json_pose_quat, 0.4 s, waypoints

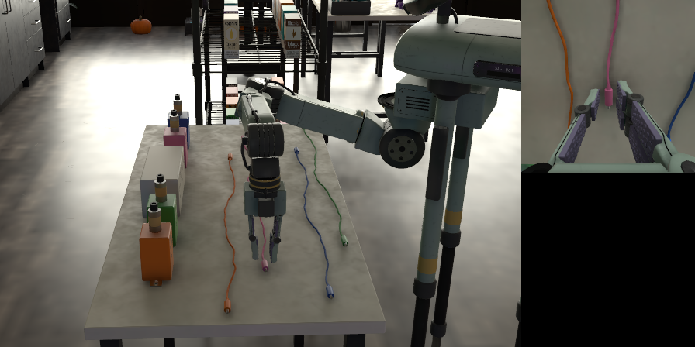R 377 462 37, -1 2 -100, -86 -51 0, 24. Base. Camera -204 1655 793, 41 -82 -40, -90 -44 0
{"arm": {"position": [0.377, 0.462, 0.037], "rotation": [0.006, -0.868, 0.496, 0.007], "gripper": 0.024}, "base": [0.000, 0.000, 0.000]}

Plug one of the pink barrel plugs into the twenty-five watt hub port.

{"arm": {"position": [0.376, 0.463, 0.021], "rotation": [0.007, -0.869, 0.495, 0.008]}}
